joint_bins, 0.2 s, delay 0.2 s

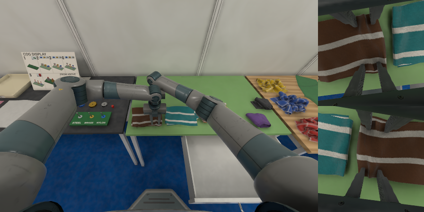R joints 64 2 -70 59 -123 91 51, 697 26 817, 1 0 -100, -1 100 0, 33. L joints 78 17 -102 94 76 -75 81, 574 24 817, 1 0 -100, 1 -100 0, 33. Torso joints 749. Base. Head 0 48. Camera 134 0 1472, 67 0 -75, 0 -100 0

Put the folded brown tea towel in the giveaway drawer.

128 128 128 128 128 128 129 47 128 128 128 128 128 128 128 46 128 128 128 128 128 128
